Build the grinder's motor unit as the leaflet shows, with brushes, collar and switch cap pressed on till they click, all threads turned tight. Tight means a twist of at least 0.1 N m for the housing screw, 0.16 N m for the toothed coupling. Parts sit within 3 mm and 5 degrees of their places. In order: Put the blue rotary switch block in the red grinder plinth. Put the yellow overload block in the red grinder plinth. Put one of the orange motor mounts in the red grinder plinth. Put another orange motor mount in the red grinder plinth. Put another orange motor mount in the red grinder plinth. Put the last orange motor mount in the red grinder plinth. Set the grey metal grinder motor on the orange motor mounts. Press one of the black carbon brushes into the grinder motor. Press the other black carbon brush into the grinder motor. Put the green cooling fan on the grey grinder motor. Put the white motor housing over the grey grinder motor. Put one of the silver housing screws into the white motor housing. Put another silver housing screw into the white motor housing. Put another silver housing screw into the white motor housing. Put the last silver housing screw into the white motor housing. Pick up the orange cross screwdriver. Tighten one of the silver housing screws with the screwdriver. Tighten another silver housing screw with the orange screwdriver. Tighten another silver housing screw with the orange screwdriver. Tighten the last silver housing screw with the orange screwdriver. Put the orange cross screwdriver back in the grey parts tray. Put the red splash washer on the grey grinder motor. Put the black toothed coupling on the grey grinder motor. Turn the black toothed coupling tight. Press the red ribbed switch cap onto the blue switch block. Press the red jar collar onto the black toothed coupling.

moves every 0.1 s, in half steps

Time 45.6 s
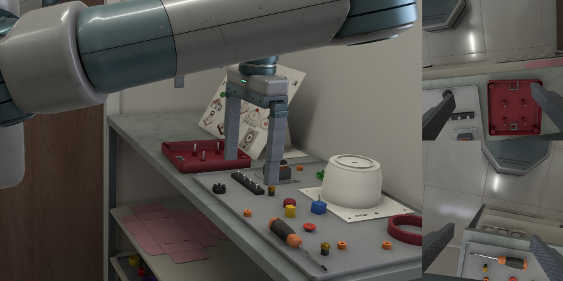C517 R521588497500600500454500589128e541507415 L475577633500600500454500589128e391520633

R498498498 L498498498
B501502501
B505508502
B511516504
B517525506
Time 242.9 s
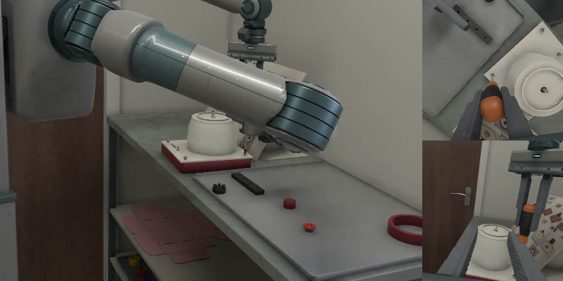C517 R522591622458505591591500542050e540558481 L531594653500600500403500524028e458510694

hold
L498506500500546500500
L500506500500590500500e506524501
L500506498500626500500
L500506498500640500500
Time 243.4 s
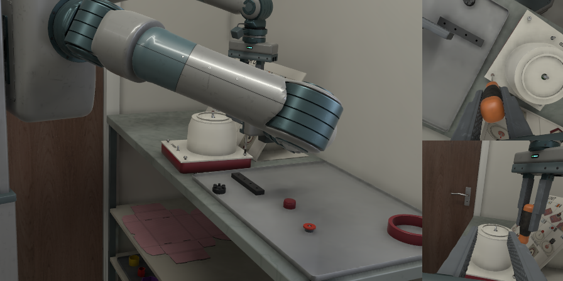C517 R522591622458505591591500542050e540558481 L531594653500600500417500556028e458512695

L496506497500646498500e503526505
L494506497500648498500
L494506497500648498500
L496506497500650500500e504526503
L496506499500650500500
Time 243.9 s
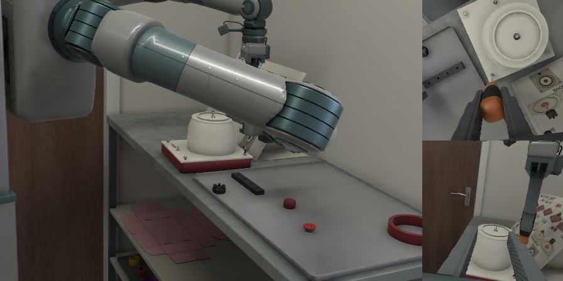C517 R522591622458505591591500542050e540558481 L531594652501600500500500600028e458516696

L496506499500650500500
L494506499500648500500e504526503
L494506499500648500500
L494506501500648500500e502520502
L494506501500650500500
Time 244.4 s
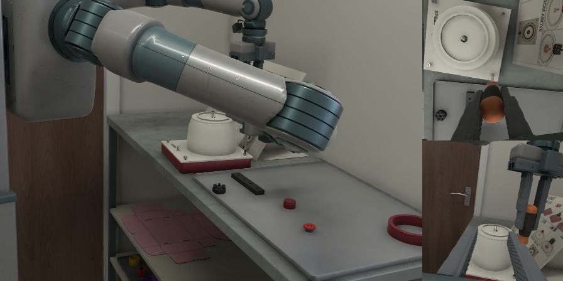C517 R522591622458505591591500542050e540558481 L531594652500600500584500555028e459519697

L494506501500650500500
L496506501500650500500e502522502
L495506503500650500500
L495506503500648500500e500514502
L493506503500648498500
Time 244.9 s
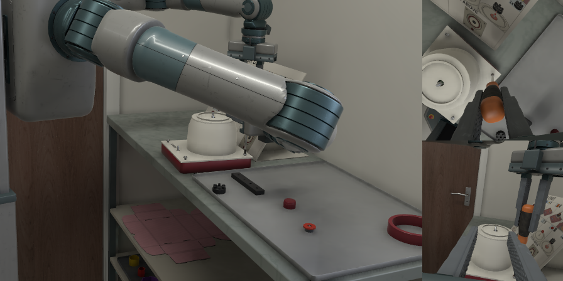C517 R522591622458505591591500542050e540558481 L531594652500600500591500459028e459522697

L493506503500648498500
L493506503500650498500e499516504
L497506504500650500500
L497506504500650500500
L497504504500640500500
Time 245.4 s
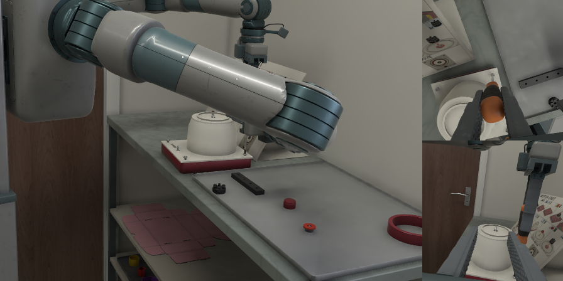C517 R522591622458505591591500542050e540558481 L530594652500600500515500401028e458524698

L498496502500590500500
L497488504498528500500e500498500
L497486504498456500500e500486498
L494486497500404498500
L494492497500370498500
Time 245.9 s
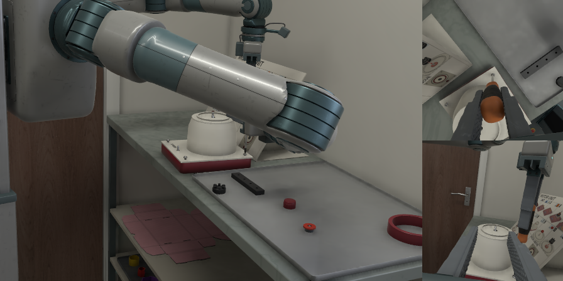C517 R522591622458505591591500542050e540558481 L530593653500600500501500400028e458524698

L496496497500356500500e503490494
L498498498500350500500
L500498498500348500500
L498498498500346500500e503486492
L498496498500346500500
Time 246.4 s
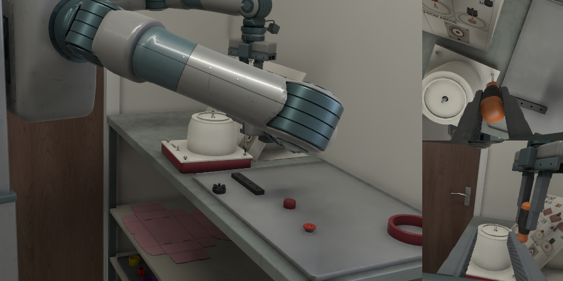C517 R522591622458505591591500542050e539558481 L531593652500600500585500447028e458521698

L498496498500346500500
L500498500500346500500e503488492
L500498500500346500500
L500498502500346500500
L500498502500346500500e501482492
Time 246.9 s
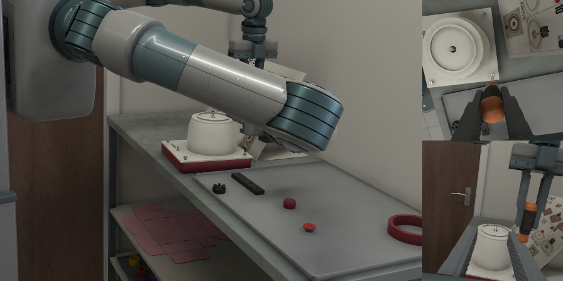C517 R522591622458505591591500542050e539558481 L531593652500600500588500547028e459518697

L500498502500346500500
L498496502500346498500
L500496502500348500500e499482494
L495498503498348498500
L497498506498346500500
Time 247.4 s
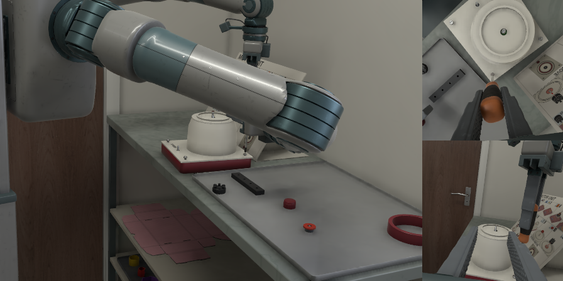C517 R522591622458505591591500542050e539558481 L532593652500600500504500600028e458514696

L495498505498346500500e501480492
L498496502500346500500
L496496501500346500500
L496498501500354500500e502476488
L496508501500388500500
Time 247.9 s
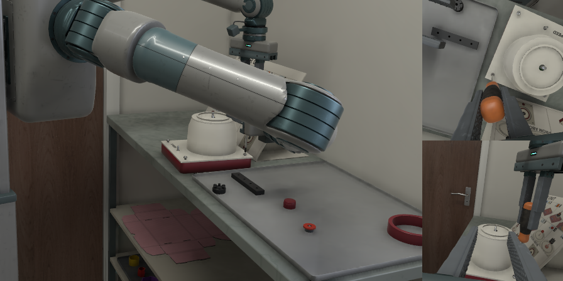C517 R522591622458505591591500542050e539558481 L531593653500600500416500554028e458510694

L496516501500428500500
L496516501
hold
hold
hold
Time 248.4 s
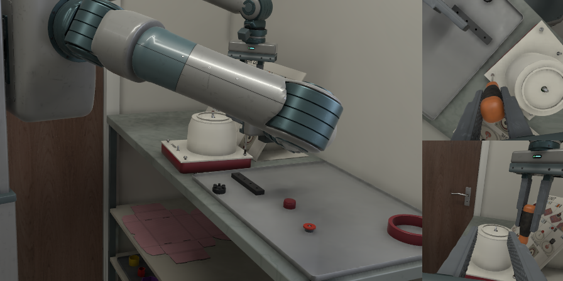C517 R522591622458505591591500542050e540558481 L531594653500600500403500526028e458509694

L497506504498500500500
hold
hold
L496506499500544498500
L496506499500588498500
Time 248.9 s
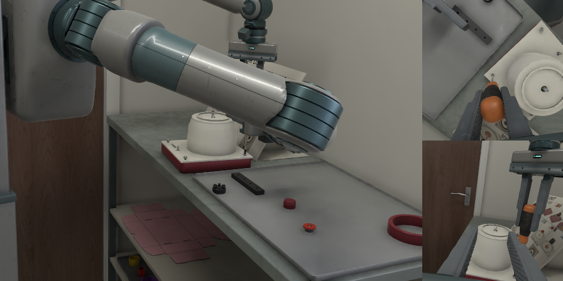C517 R522591622458505591591500542050e540558481 L531594653500600500404500529028e458509694

L496506499500626498500e507532505
L498506500500640500500
L498506498500646500500e506530503
L498506498500648500500
L498506498500650500500e506526501
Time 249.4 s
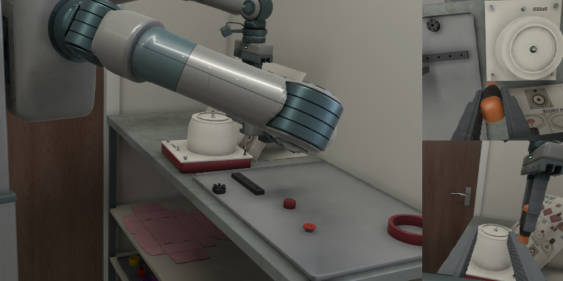C517 R522591622458505591591500542050e540558481 L531594652500600500462500593028e458514695

L496506497500650500500
L496506497500650500500
L496506497500648500500e504528503
L496506499500648500500
L494506499500648500500e499520504
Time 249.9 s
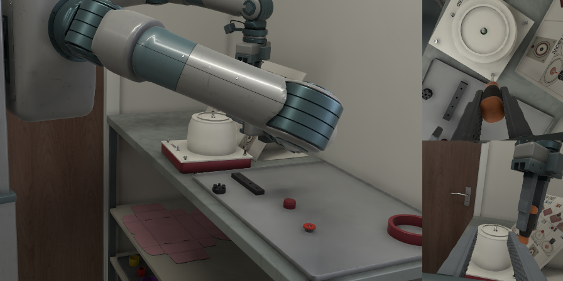C517 R522591622458505591591500542050e540558481 L531594652500600500557500582028e459518696

L492506501500650498500
L492506501500650498500
L494506501500650500500e499520504
L493506503500650500500
L495506503500648500500
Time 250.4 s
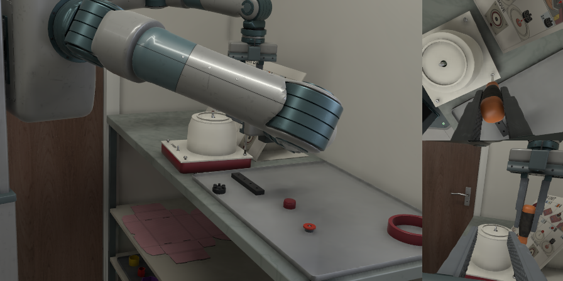C517 R522591622458505591591500542050e540558481 L531594652500600500600500496028e459520697

L495506503500648500500e499520504
L495506503500648500500
L495506503500650500500
L493506503500650498500e499516504
L493506503500650498500
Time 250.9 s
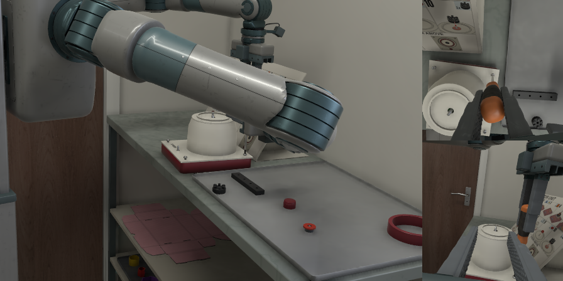C517 R522591622458505591591500542050e540558481 L530594652500600500552500414028e458523698

L497506504500650500500
L497504504500640500500e502516500
L497496504500590500500
L498488502500528500500
L498486500500456500500
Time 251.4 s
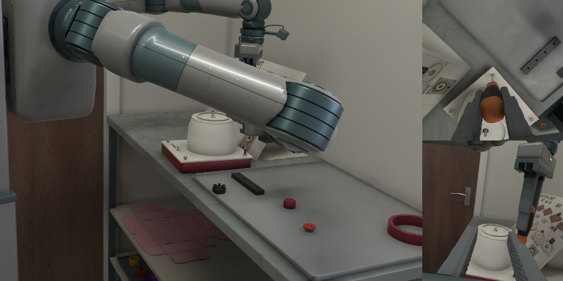C517 R522591622458505591591500542050e540558481 L530594653500600500479500402028e458525698

L498488500500402500500e503490494
L496492497500370500500e501488496
L496496497500356500500e501488496
L498496498500350500500
L498498498500348500500e503486492
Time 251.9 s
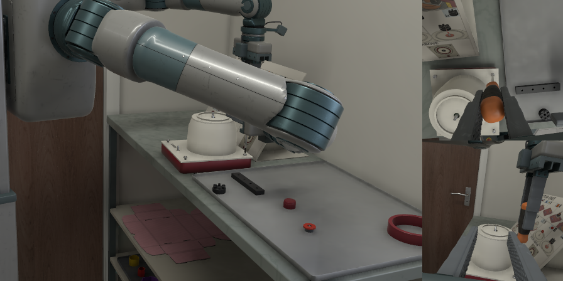C517 R522591622458505591591500542050e539558481 L530593652500600500555500417028e458522698

L498498498500346500500
L498498500500346500500
L498498500500346500500e503486492
L500496500500346500500
L500496500500346500500
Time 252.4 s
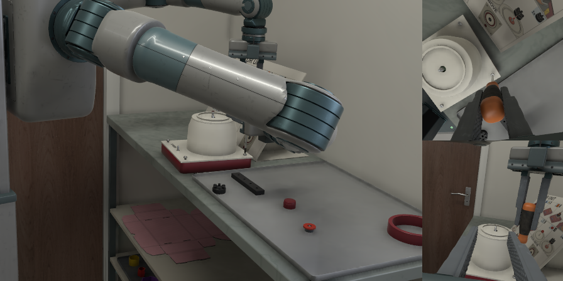C517 R522591622458505591591500542050e539558481 L531593652500600500600500506028e458519697

L500498500500346500500e501482492
L500498502500348500500
L500496502500348500500
L498496502500346500500e501482492
L496498501500346498500
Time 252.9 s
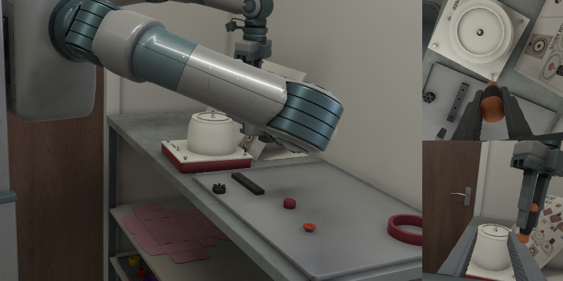C517 R522591622458505591591500542050e540558481 L531593652500600500545500589028e459515696

L497498504500346500500
L498498502500346500500e502480490
L497496504498346500500
L497498504500346500500
L495498503500346500500e500476490
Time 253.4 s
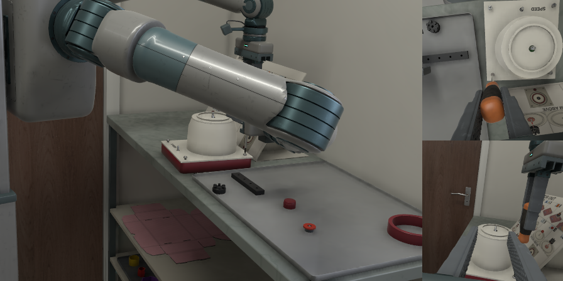C517 R522591622458505591591500542050e539558481 L531593652500600500446500584028e458511695

L495498503500354500500
L494506501500388498500
L494514499500428498500
L494514499
L496510501
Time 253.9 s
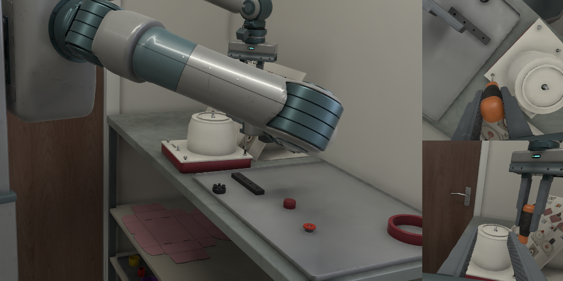C517 R522591622458505591591500542050e539558481 L531594653500600501404500529028e458508694

hold
hold
hold
L498506500500544500500e504514501
L498506500500588500500
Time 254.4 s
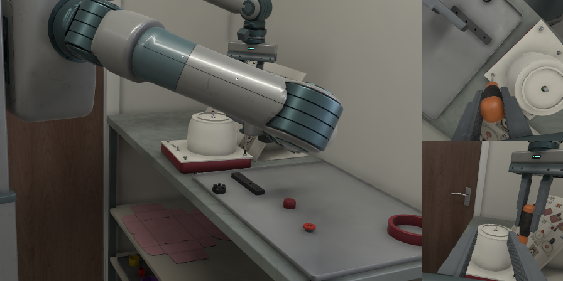C517 R522591622458505591591500542050e540558481 L531594653500600500405500530028e458508694

L498506500500626500500e505528505
L498506500500640500500
L498506498500646500500
L498506498500648500500e505534505
L496506497500648500500
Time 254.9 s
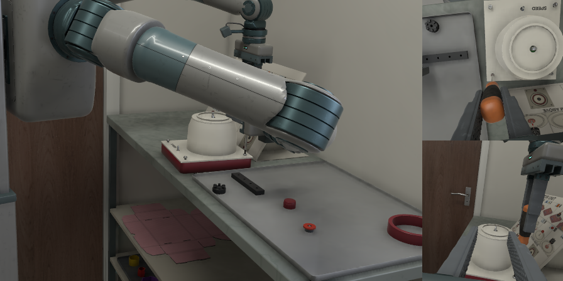C517 R522591622458505591591500542050e540558481 L531594652500600501463500593028e459513695

L496506497500650500500e504524503
L496506499500650500500
L494506499500650500500
L494506499500648500500e501528506
L494506499500648500500
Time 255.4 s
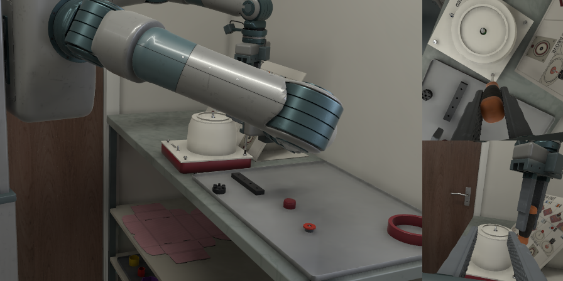C517 R522591622458505591591500542050e540558481 L531594652500600500558500581028e459517696

L494506501500648500500e501522504
L494506501500650500500
L494506501500650500500
L494506501500650500500e502520502
L495506503500650500500
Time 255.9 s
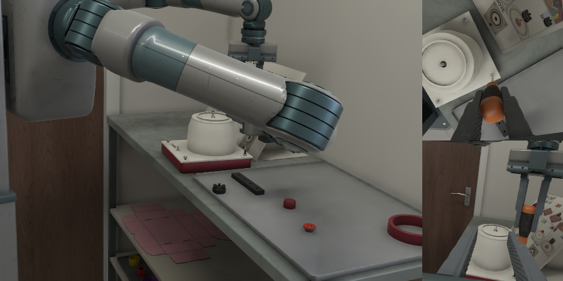C517 R522591622458505591591500542050e540558481 L531595652500600500600500496028e459520697

L495506503500648500500
L495506503500648500500e499520504
L495506503500648500500
L495506503500650500500
L497506504500650500500e497516504
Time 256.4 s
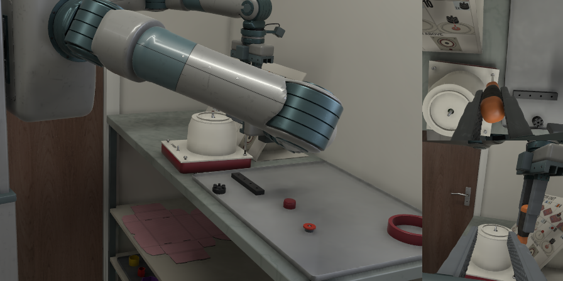C517 R522591622458505591591500542050e540558481 L530595652500600500551500414028e459523698

L497506504500650500500
L497504504500640500500
L498496502500590500500
L495488503498528498500
L494486501498456498500e498490502
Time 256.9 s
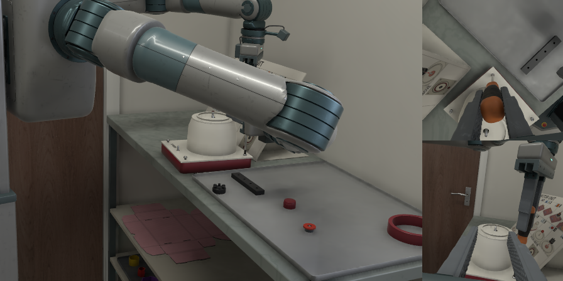C517 R522591622458505591591500542050e540558481 L531594652500600500478500402028e458525698

L494488501498404498500e500482498
L496492497500370500500
L496496497500356500500
L499496496500350500500
L498498498500348500500e506486491
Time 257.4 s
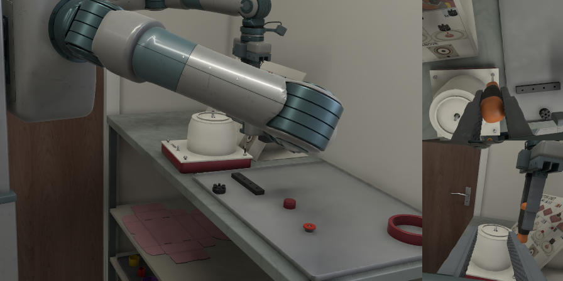C517 R522591622458505591591500542050e539558481 L530593652500600500554500416028e458522698

L498498498500346500500
L500498498500346500500
L500496498500346500500e504484491
L500496502498346500500
L499496504498346500500
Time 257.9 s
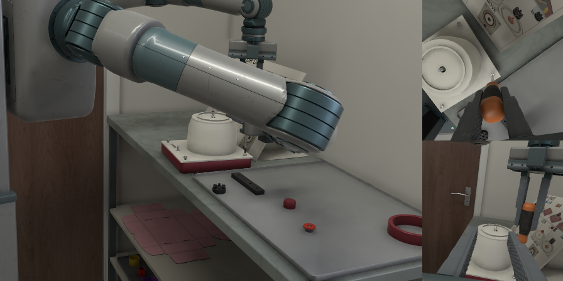C517 R522591622458505591591500542050e540558481 L531593652500600500600500505028e458518697

L500498500500346500500e504484491
L498498502500346500500
L498498500500346500500
L500498500500346500500e502480490
L498498502500348500500
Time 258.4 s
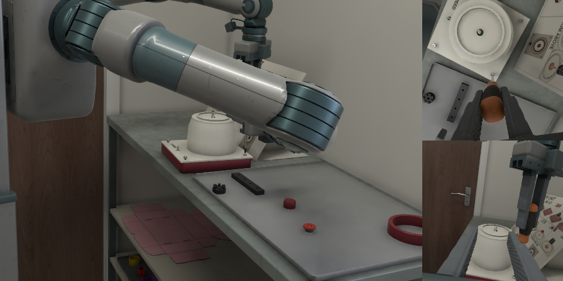C517 R522591622458505591591500542050e539558481 L531593652500600500546500589028e458515696

L498498502500348500500
L500496502500346500500e502482490
L497498506498346500500
L497496506498346500500e500474490
L497496504500346500500
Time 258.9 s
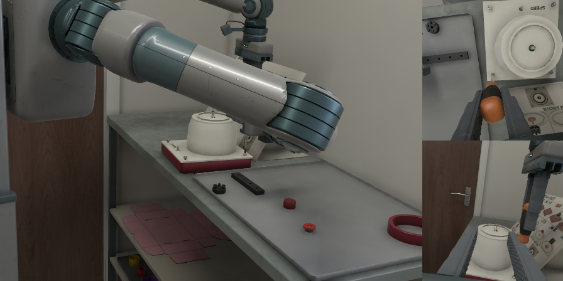C517 R522591622458505591591500542050e539558481 L532593653500600500447500585028e458510695

L495498503500354500500
L496508501500388500500
L492516501500428498500
hold
hold
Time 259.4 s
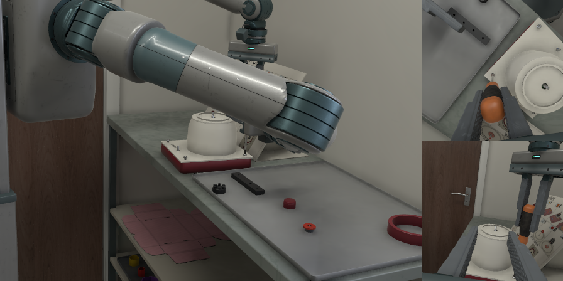C517 R522591622458505591591500542050e540558481 L531595653500600500405500530029e458507693

L496506501
hold
hold
L498506500500500500500
L498506500500508500500
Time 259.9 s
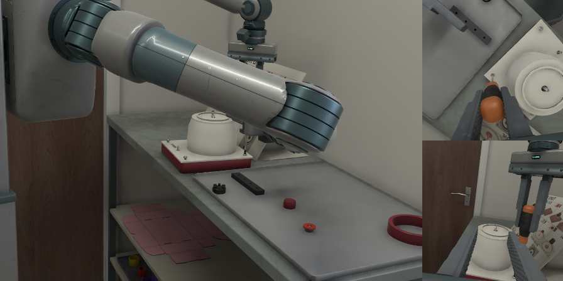C517 R522591622458505591591500542050e540558481 L531595653500600500404500527028e458507693

L498506500500544500500e506514499
L498506500500588500500
L498506500500622500500e502530509
L498506500500638500500e502532509
L498506498500646500500
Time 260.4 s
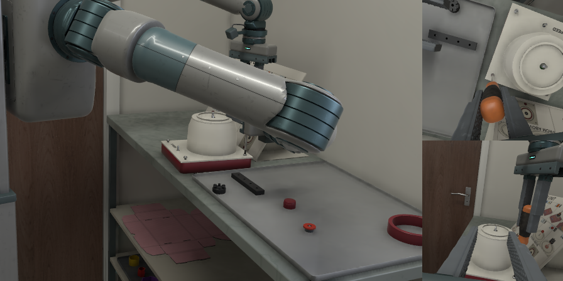C517 R522591622458505591591500542050e540558481 L531595652500600501431500573028e459510694

L496506497500648500500e503530507
L496506497500648500500
L496506499500648500500e503526505
L496506499500650500500
L494506499500650500500
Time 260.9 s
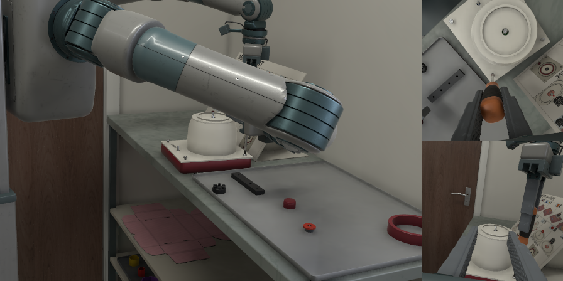C517 R522591622458505591591500542050e540558481 L531595652500600500523500597028e459514695

L494506499500650500500e503528505
L494506499500648500500
L494506501500650500500
L494506501500650500500e501524504
L494506501500650500500
